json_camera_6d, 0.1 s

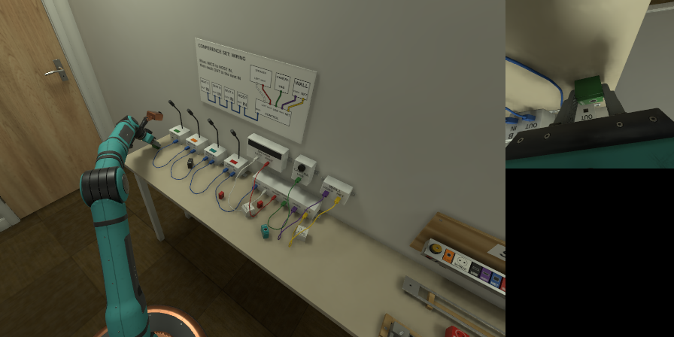R -573 -146 1429, 25 30 92, -86 -37 36, 44. Base. Camera 880, 5 -76 -65
{"arm": {"position": [-0.573, -0.146, 1.429], "rotation": [-0.446, 0.879, -0.170, -0.859, -0.367, 0.357], "gripper": 0.044}, "base": [0.000, 0.000, 0.000]}

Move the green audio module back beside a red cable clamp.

{"arm": {"position": [-0.573, -0.158, 1.415], "rotation": [-0.446, 0.879, -0.171, -0.859, -0.367, 0.357], "gripper": 0.034}, "base": [0.000, 0.000, 0.000]}
